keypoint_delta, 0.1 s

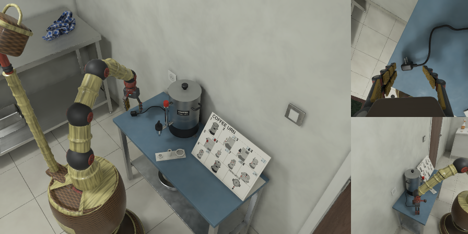R -275 1486 1510, 1 100 2, 94 0 -34, 80. Base. Camera 1557, 0 72 69, 100 0 0

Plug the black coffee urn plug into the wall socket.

R488500463517490560518492563 B500500500
